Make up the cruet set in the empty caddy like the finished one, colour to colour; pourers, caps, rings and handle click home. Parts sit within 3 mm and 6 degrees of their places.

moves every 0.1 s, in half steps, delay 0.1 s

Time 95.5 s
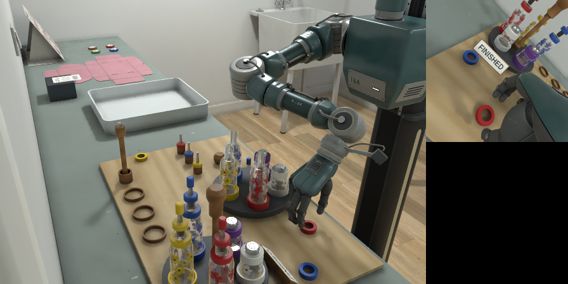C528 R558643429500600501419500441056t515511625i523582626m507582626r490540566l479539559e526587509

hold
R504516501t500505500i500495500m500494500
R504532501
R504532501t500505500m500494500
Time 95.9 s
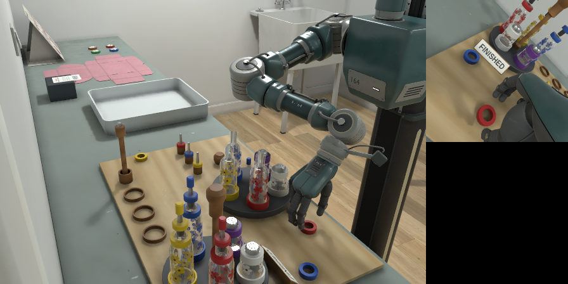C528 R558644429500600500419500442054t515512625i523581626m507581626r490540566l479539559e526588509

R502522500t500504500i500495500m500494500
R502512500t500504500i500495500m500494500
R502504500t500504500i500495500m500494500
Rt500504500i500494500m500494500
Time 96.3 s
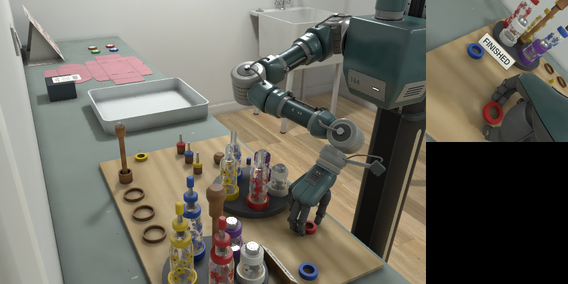C528 R558649429500600500419500442042t515517625i523575626m507573626r490540566l479539559e527591509

Rt500505500i500494500m500494500
Rt500505500i500494500m500494500
Rt500501500i500494500m500499500
Rt500504499i500498499m500498499
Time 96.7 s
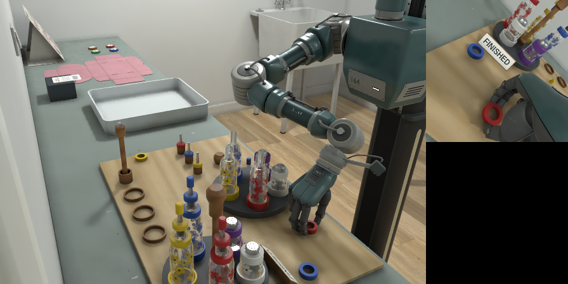C528 R558649429500600500419500442034t515519625i523569626m507568626r490540566l479539559e527591509

Rt500510498i500496499m499496498r500500499l500500499
R502500502t501516497i499494498m499493498r500500497l501500497
R502482502t501517496i499493498m499493497
R498460502t501516497i499492498m500492498r500500497e490474502
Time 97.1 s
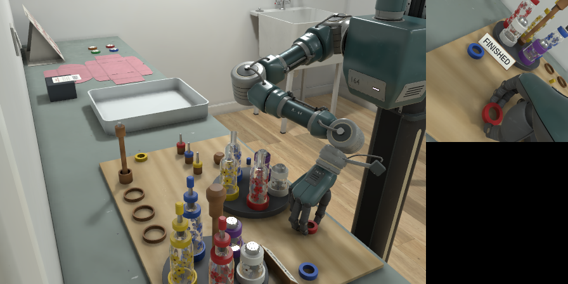C528 R558649429500600500419500442032t515521624i524568625m506567626r490540564l479539558e527591509

R491436506m500492497r500500497l501501497e485464507
R484422511e478456516
R471412519r500500497e472450527
R460408527r500500497l500500498e468450540
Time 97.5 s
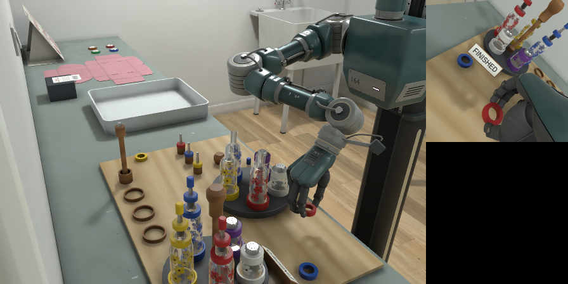C528 R555635430500600500419500441032t515521624i524568625m506567625r491540561l480540554e524584510

R449410533500500500500e467450553
R443416536e468454560
R438420539r499501498l500501499e472456562
R436426542e474460570
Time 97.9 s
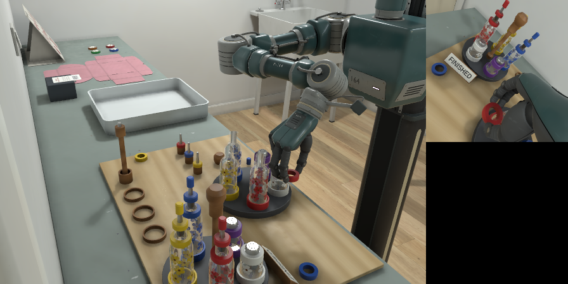C528 R544616438500600500419500441032t515521624i524568625m506567625r491540558l479540553e517574520

R442440539
R451460533r500501499l500501499
R465490522
R480510512
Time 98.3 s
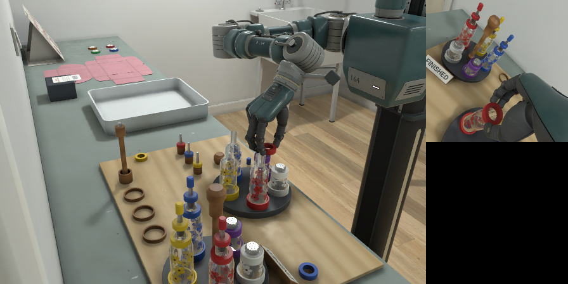C528 R531605446500600500419500441032t515521624i524568625m506567625r490541557l478541552e513567533

R493514505r500502499
hold
hold
hold
R502502498
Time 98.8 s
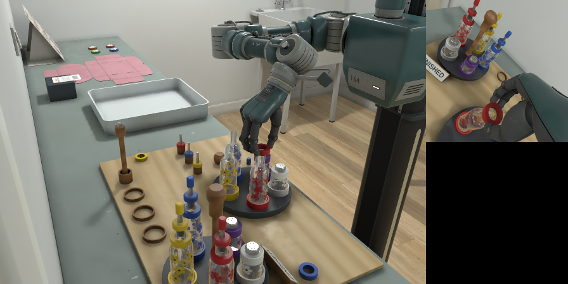C528 R529607447500600500419500441032t515521624i524568625m506567625r490543556l478542551e512568536

R500506498
R500510498
R502512498
R502512500
